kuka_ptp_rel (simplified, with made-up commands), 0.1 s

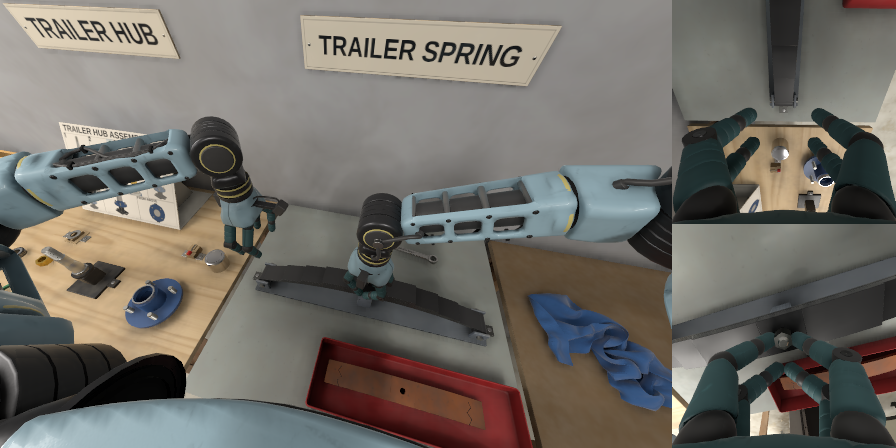R joints 107 14 -114 110 -80 67 17, 360 6 132, 0 0 -100, -27 -96 0, 13, tips 18 -15 131, 19 14 131, -19 8 128, -19 -7 129. L joints 104 73 -99 127 96 -91 54, 379 260 211, 0 0 -100, -100 0 0, 56, tips 19 36 131, 19 -36 131, -19 -36 131, -19 36 131. Torso joints 712. Base. Camera 129 21 608, 63 15 -76, 23 -97 0

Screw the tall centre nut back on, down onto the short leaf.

R: PTP_REL {A1 0.94, A2 -0.88, A3 -0.85, A4 -0.78, A5 1.20, A6 -1.00, A7 11.78}
R: GRIP(0.0)
R: SET_thumb({thumb_x -0.1, thumb_y 1.2, thumb_z 0.0})
R: SET_middle({middle_x 0.0, middle_y -0.8, middle_z -0.9})
L: PTP_REL {A1 0.04, A2 -0.03, A3 0.03, A4 -0.01, A5 0.05, A6 -0.05, A7 0.03}
L: GRIP(56.8)
